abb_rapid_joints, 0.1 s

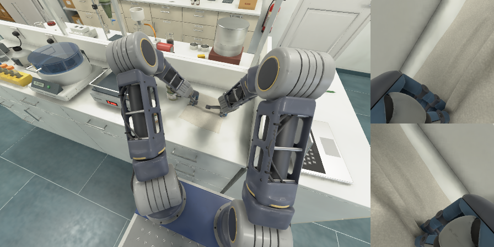R joints -11 36 11 115 -113 18 126, 709 20 14, 0 0 -100, 100 0 0, 0, tips 12 31 105, 18 43 106, 3 43 106, -11 38 102. L joints 37 42 31 111 47 0 -82, 734 195 13, 0 0 -100, -96 28 0, 0, tips 13 -32 105, 18 -43 105, 4 -43 105, -10 -38 103. Torso joints 552. Camera 132 26 635, 57 21 -80, 35 -94 0
T_ROB_R: MoveAbsJ [-11.0,35.9,10.6,115.4,-112.6,18.0,125.8], vmax, fine, tool0;
T_ROB_R: g_MoveTo 0.0;
T_ROB_R: Set_thumb [12.3,31.1,105.4];
T_ROB_R: Set_index [17.6,42.7,105.7];
T_ROB_R: Set_middle [3.5,43.4,105.7];
T_ROB_R: Set_ring [-10.6,38.3,102.1];
T_ROB_L: MoveAbsJ [36.8,41.7,31.0,111.2,47.5,-0.4,-82.0], vmax, fine, tool0;
T_ROB_L: g_MoveTo 0.0;
T_ROB_L: Set_thumb [12.8,-31.6,104.9];
T_ROB_L: Set_index [18.0,-43.0,105.3];
T_ROB_L: Set_middle [3.5,-42.6,105.3];
T_ROB_L: Set_ring [-10.5,-38.1,102.6];
Set_torso [552.2];

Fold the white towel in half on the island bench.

T_ROB_R: MoveAbsJ [-12.4,34.1,8.8,115.4,-107.8,16.6,121.6], vmax, fine, tool0;
T_ROB_R: Set_thumb [13.3,41.9,102.2];
T_ROB_R: Set_index [16.9,36.6,103.5];
T_ROB_R: Set_middle [3.7,41.5,104.8];
T_ROB_R: Set_ring [-10.5,38.4,102.1];
T_ROB_L: MoveAbsJ [35.4,39.2,28.9,111.2,48.0,1.9,-80.9], vmax, fine, tool0;
T_ROB_L: Set_thumb [12.9,-41.9,101.4];
T_ROB_L: Set_index [17.3,-38.4,103.8];
T_ROB_L: Set_middle [3.7,-39.5,103.8];
T_ROB_L: Set_ring [-10.5,-38.8,102.5];
